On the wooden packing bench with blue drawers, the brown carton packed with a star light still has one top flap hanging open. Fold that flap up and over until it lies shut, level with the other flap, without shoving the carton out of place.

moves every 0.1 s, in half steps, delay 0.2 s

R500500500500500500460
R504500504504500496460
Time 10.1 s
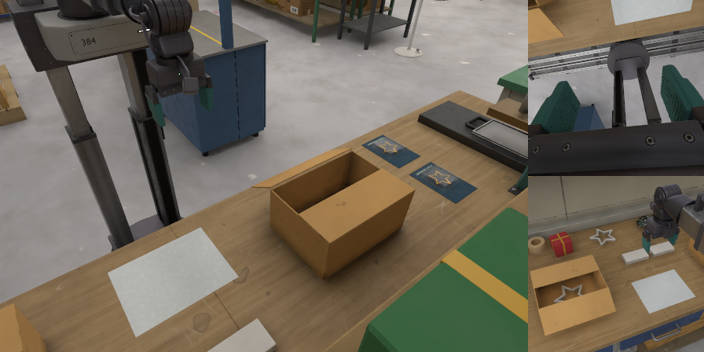C540 R455592411500600500419500442094e440543431

R511500507507500491460
R519498513513500485500
R529496518518502479460
R534492522522502472460
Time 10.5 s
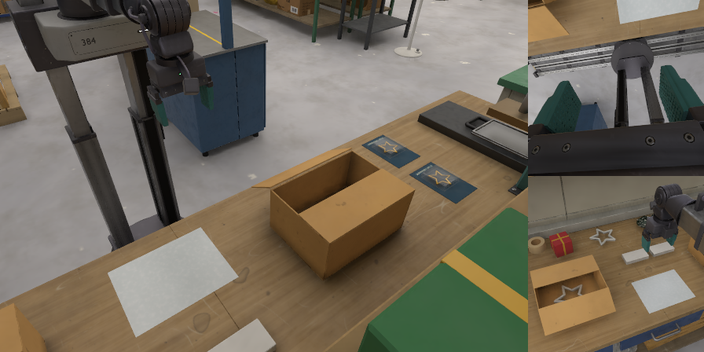C540 R456592412503600502419504442091e440543431

R536488521522502470460
R534484522522500470460
R534480520522500470460
R533476518524500470460
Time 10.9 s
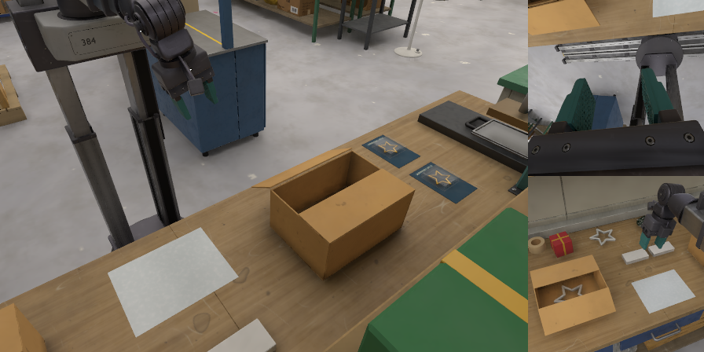C540 R463590417522596517421528445050e438543429

R533472516524500470463
R531468516522500470500
R529466514522502470500
R527462512520502468500
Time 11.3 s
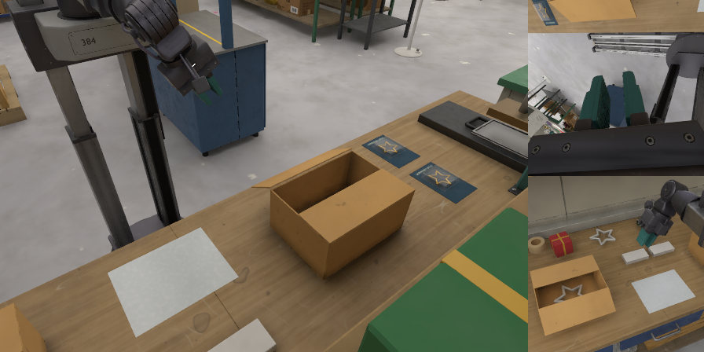C540 R470585420540586532429551451014e437543426

R527458508520502468500
R525456508520500468500
R523454506520500468500
R516456505518500473500
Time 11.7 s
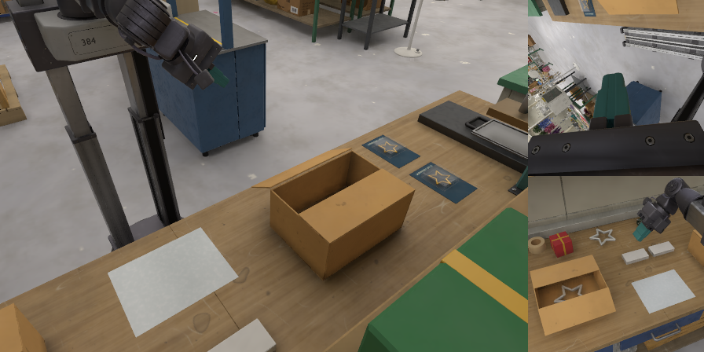C540 R476578422557571542442571460000e434543423

R512464501514502477500
R508476499509500485500
hold
hold
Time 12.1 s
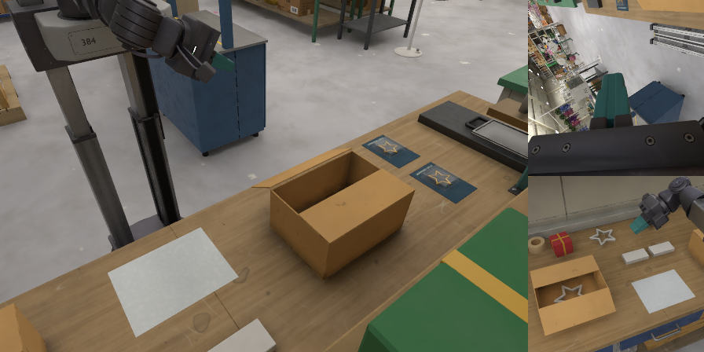C540 R479570423568555548455584469000e433543421

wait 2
R500502500
R500510500e498510502
R500518502e498518502
R500526500e498526502
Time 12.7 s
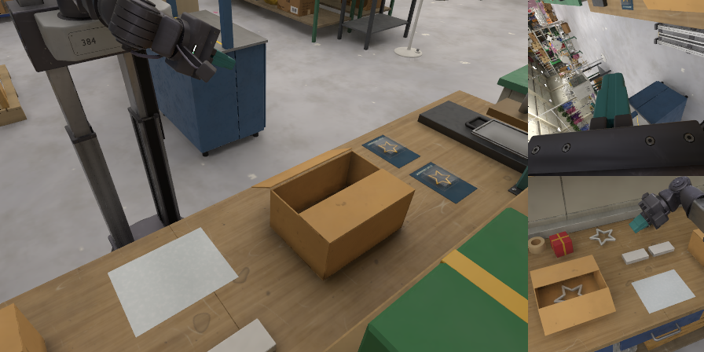C540 R479569423569554549456584469000e432543420

R500532500e498532502
R500538500e498540502
R500544500e498542502
R500550500e500546502
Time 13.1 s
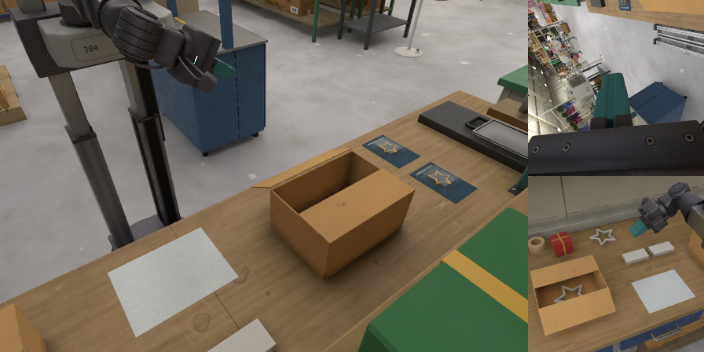C540 R479575423569553549456584469000e432548420

R500558500e500548504
R500562500e502548504
R500558500e500548504
R500556500e500548502
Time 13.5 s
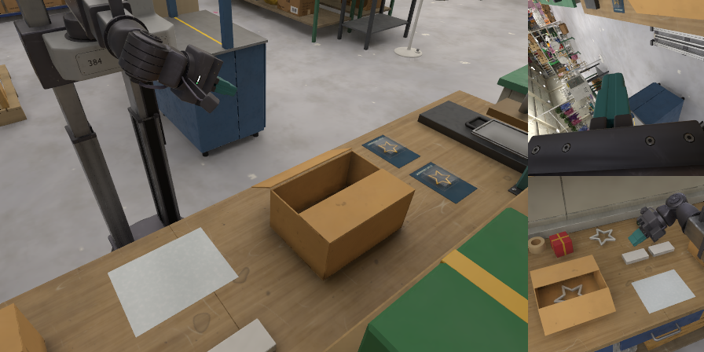C540 R479585423568554549455584469000e433557421

R500556500e500548502
R500554500e498546502
R500552500e498548502
R500552500e498548502
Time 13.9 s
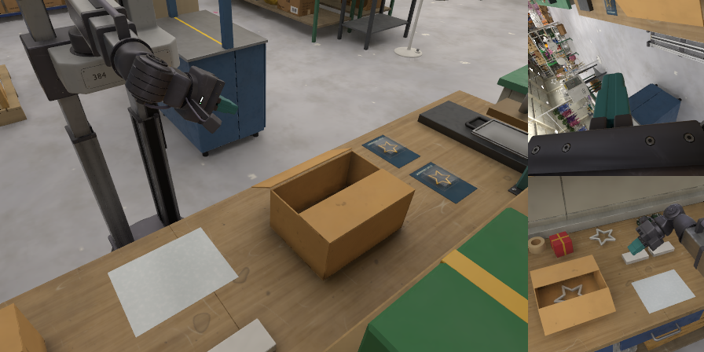C540 R479595423568555548455583468000e433567421

R500554500e498548502
R500554500e498548502
R500554500e498548502
R500556500e498548502
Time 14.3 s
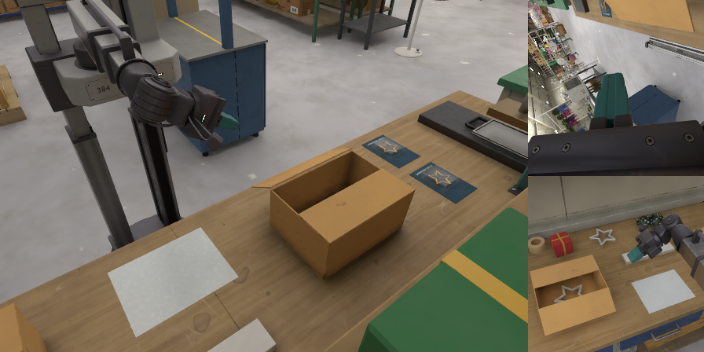C540 R479605423568555549455584468000e433577421

R500556500e500546502
R500556500e500548502
R500556500e498548502
R500552500e498548502
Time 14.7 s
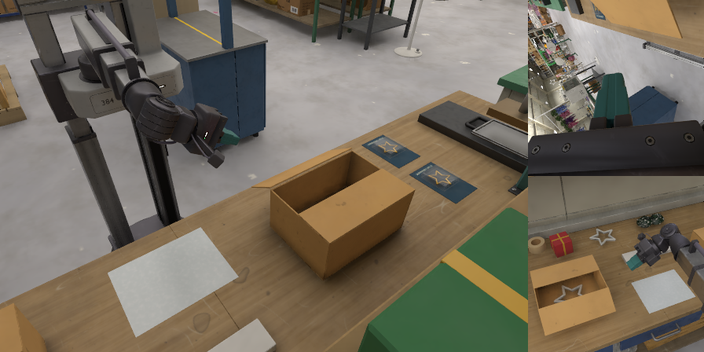C540 R479615423568555549455583468000e433587421

R500554500e498548502
R500554500e498548502
R500556500e498548502
R500554500e498548502
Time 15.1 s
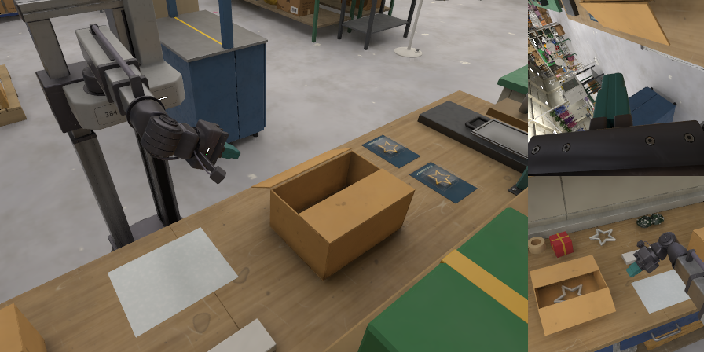C540 R479625423568555549455584468000e433597421

R500554500e498548502
R500554500e498548502
R500556500e500548502
R500554500e498548502
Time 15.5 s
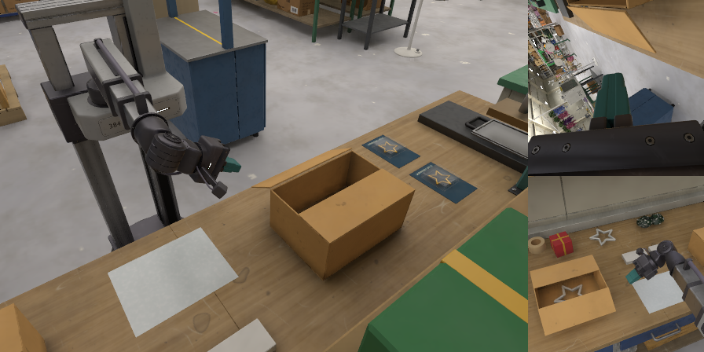C540 R479635423568555549455584468000e433607421

R500554500e498548502
R500556500e498548502
R500554500e498548502
R500556500e498548502
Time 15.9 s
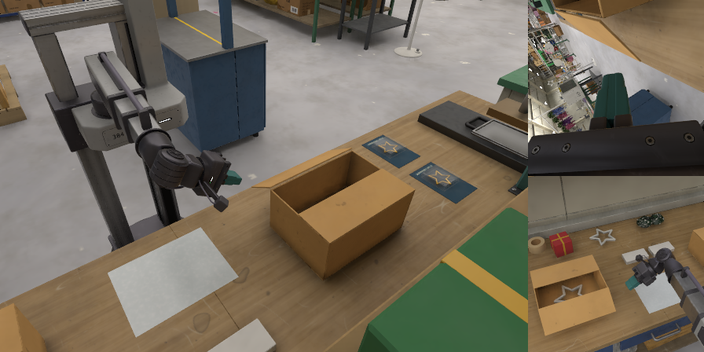C540 R479644423568555549455584468000e433617421

R500554500e498548502
R500554500e498548502
R500554500e498548502
R500552500e498548502
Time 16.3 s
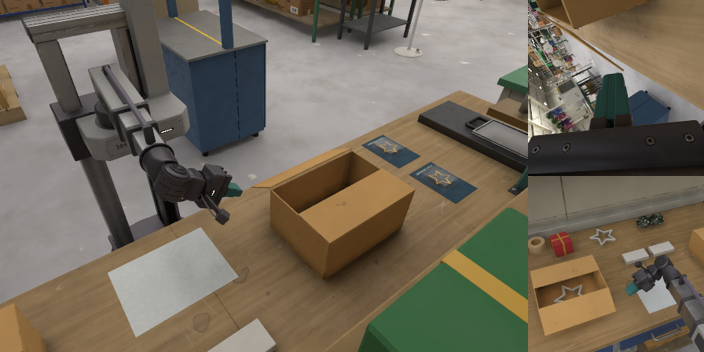C540 R479655423568555549455584468000e433627421

R500548500e498548500
R500540500e496546500
R500532500e496536500
R500522500e498524500
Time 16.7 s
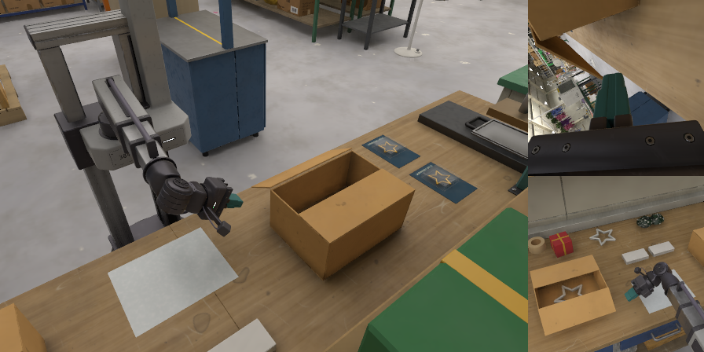C540 R479665423568554549456584469000e433637421

R500514500e498514502
hold
hold
hold
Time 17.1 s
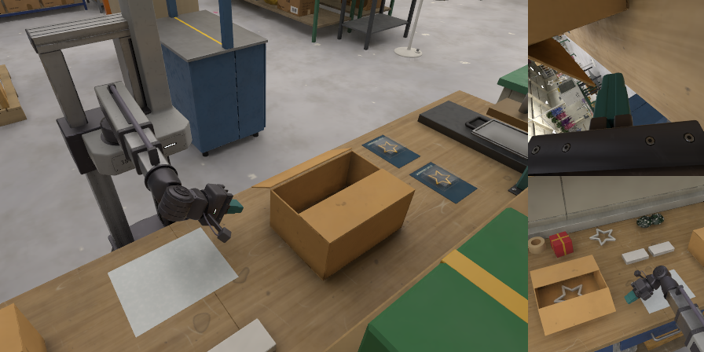C540 R479669423569553549456585469000e432643421

R510506505496500502500
R523514514494500506500
R540520525493500511500
R548520530491500513500
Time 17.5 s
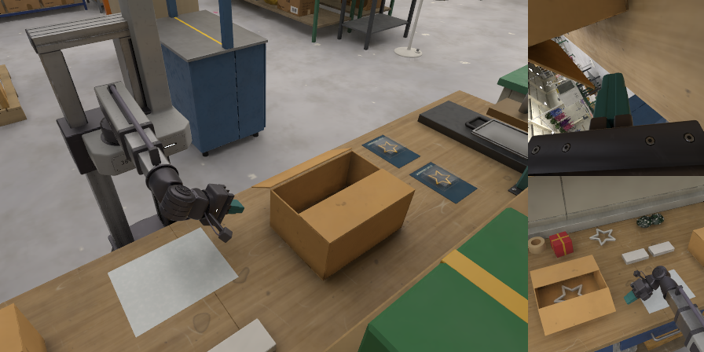C540 R480670424568555548455584468000e433643421

R553516534493500509500
R549508534
R542498531500500498500
R534490528506500494500
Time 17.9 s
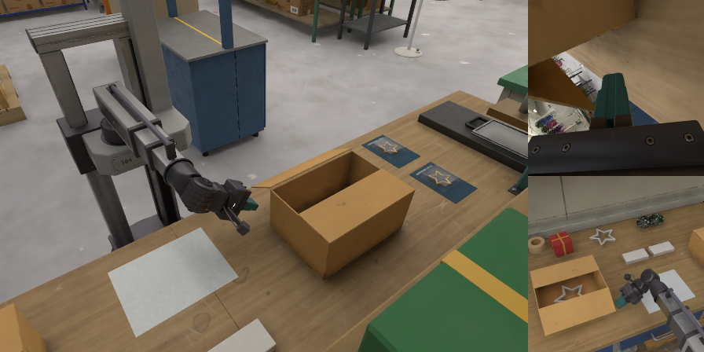C540 R490673430564562546450579464000e442643427

R520474523511502485500
R508460521516500477500
R497448520520500470500
R494444523522500470500
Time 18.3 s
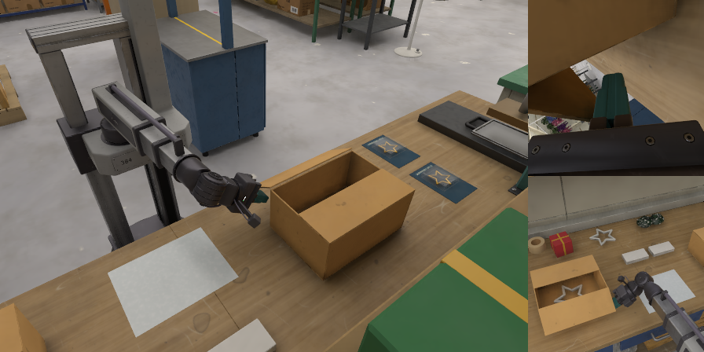C540 R496671435567557547453582467000e447643431

R492438523524500468500
R494434521524500466500
R499432512524500466500
R504430506526500466500
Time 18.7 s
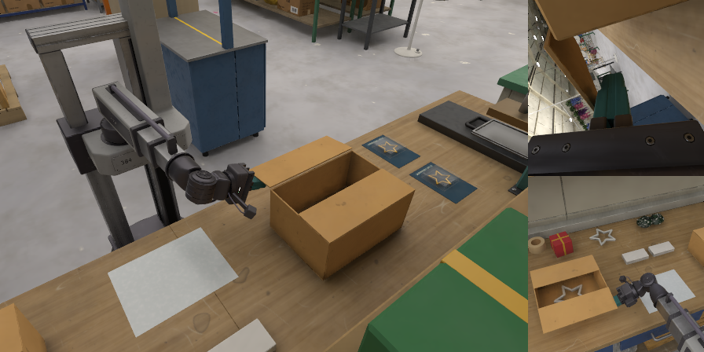C540 R495660439576536554471593479000e442643433

R512428493526500466500
R517428481525500464500
R525430464524500466500
R536436449522500468500
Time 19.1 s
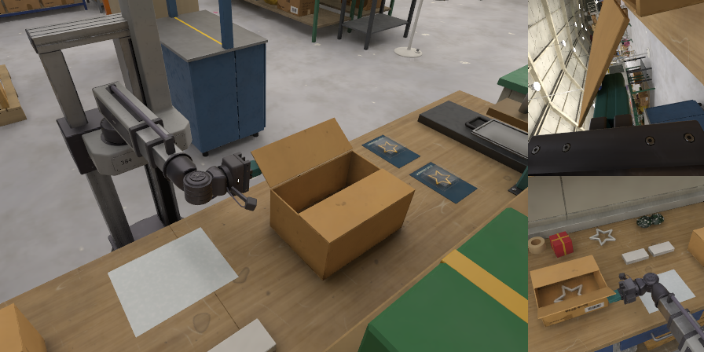C540 R496646440582505558495600497000e441643432

R545450436516500477500
R551470428511500485500
R552494424502500496500
R551516426494500506500
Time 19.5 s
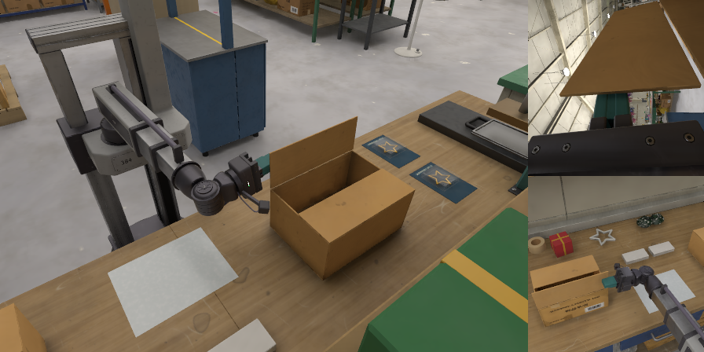C540 R504635430580483557513599510000e448643423

R543534437487502517500
R536546449484502523500
R525548464484500523500
R516544477486500521500
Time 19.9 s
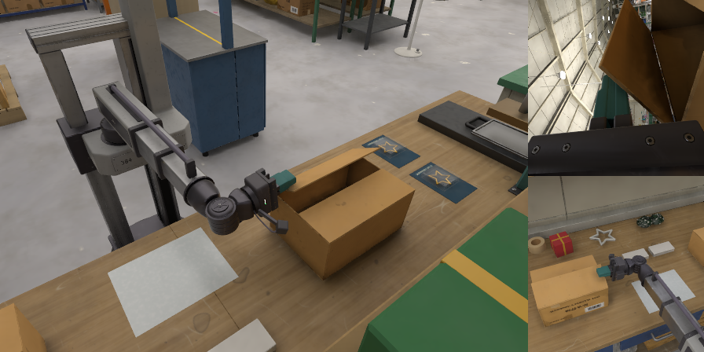C540 R513637418581489558509599507000e458643409

R507534487489500517500
R504526494491502513500
R502518498493500509500
R502512500
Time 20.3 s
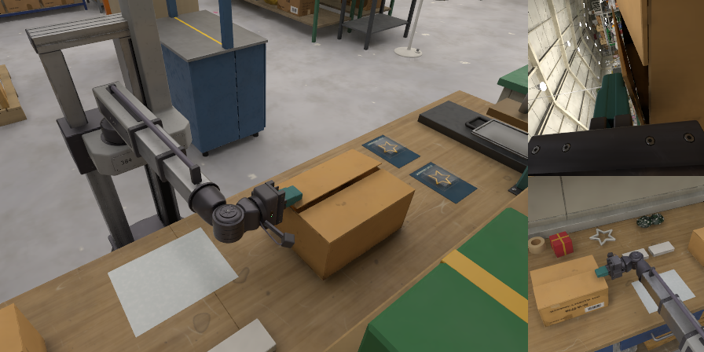C540 R516646412581507558494600496000e462643404

R500508500496500504500
R500508500
R500506500
R500504498498500502500
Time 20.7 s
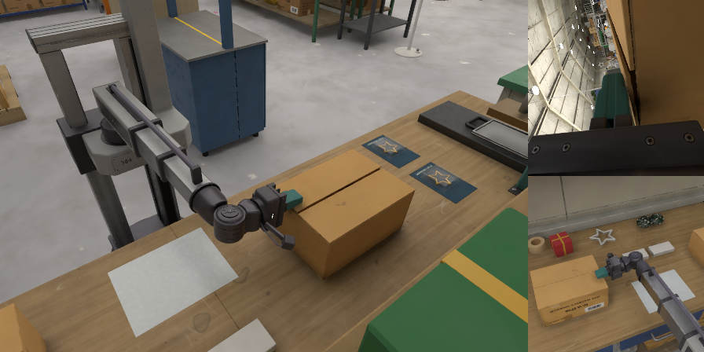C540 R517649412581512557491599493000e462643403

R500504498
R500504500498500502500
hold
hold
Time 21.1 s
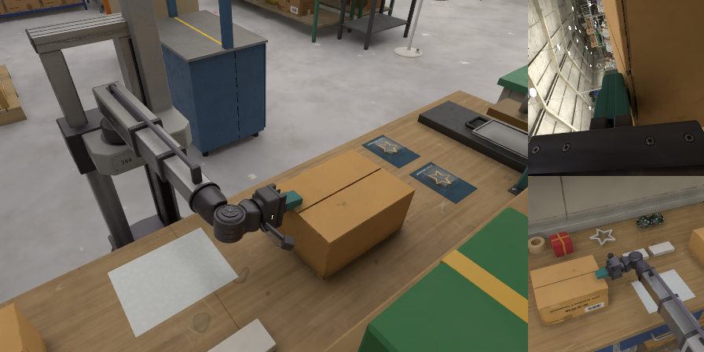C540 R517649412581514557489599492000e462643403

hold
R498492498506500496500
R492478497509500489540
R475460492515500481540
R457450487516498477540
R437450483516498477540
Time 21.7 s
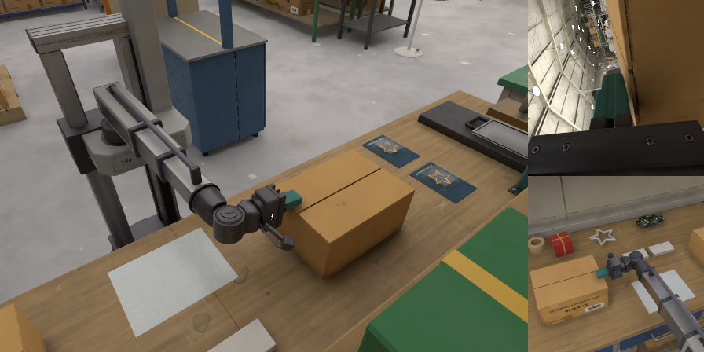C540 R516648411581510558492600495000e461643403

R424458480515500481540
R414464480511502483540
R412472480509504487540
R412478480507506489540
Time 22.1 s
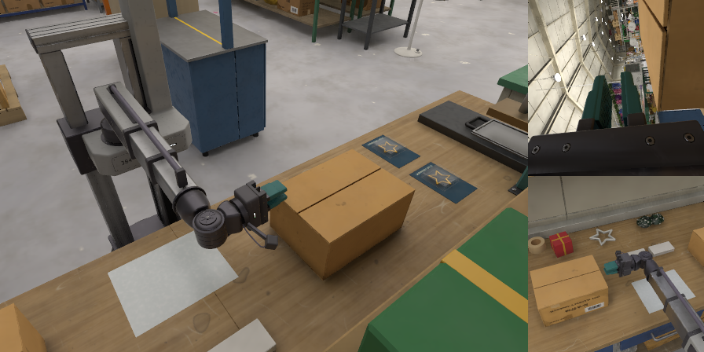C540 R505639408581492558506600505019e451643401

R415482484505508492540
R429488487504508494540
R447494492502506498539
R472496496
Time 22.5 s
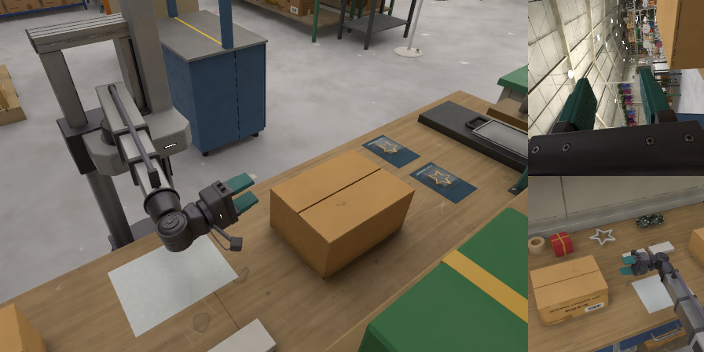C540 R487635404582482554515598510055e435643400

R490498499
hold
hold
hold
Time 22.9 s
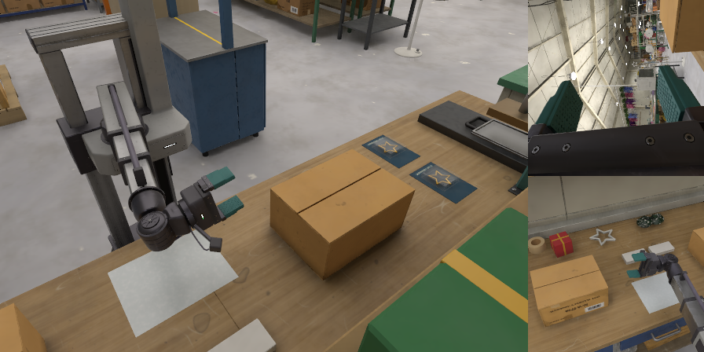C540 R480634403584481551516598510091e429643401

hold
hold
hold
hold
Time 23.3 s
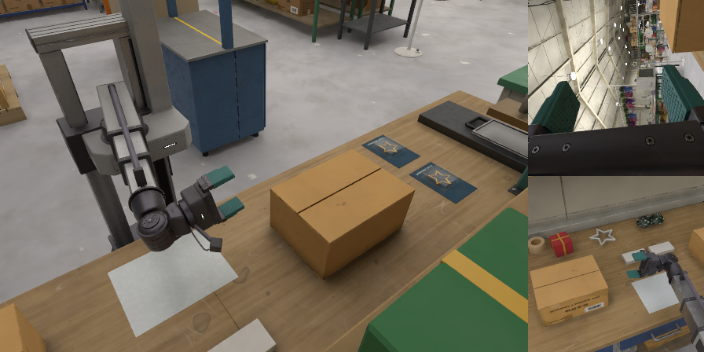C540 R480634403584481552516598510094e429643401

hold
hold
hold
hold
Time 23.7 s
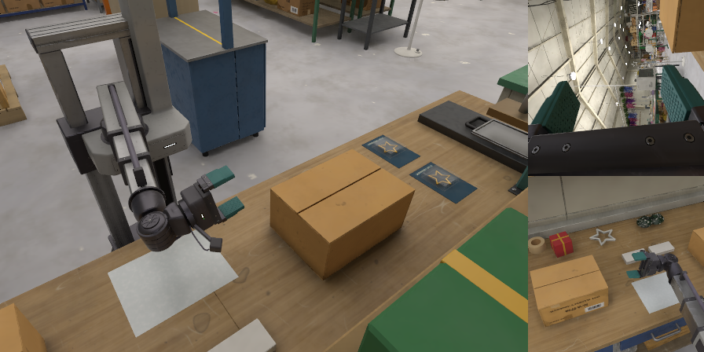C540 R480634403584481552516598510094e429643401

hold
hold
hold
hold
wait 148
done
